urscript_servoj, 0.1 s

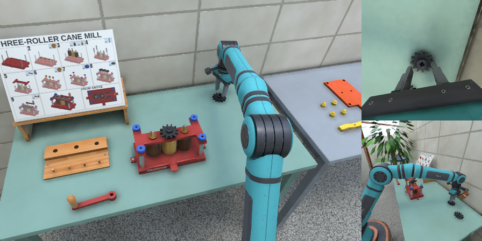R joints 38 28 73 0 79 62, 748 -533 49, -1 0 -100, 99 -17 -1, 47. Camera 127 289 869, 51 -47 -72, -65 -76 4
servoj([0.6602, 0.4921, 1.2779, 0.0001, 1.3745, 1.0789])
rq_move(146)

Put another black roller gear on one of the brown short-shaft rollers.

servoj([0.6599, 0.4922, 1.2853, -0.0012, 1.3646, 1.0798])
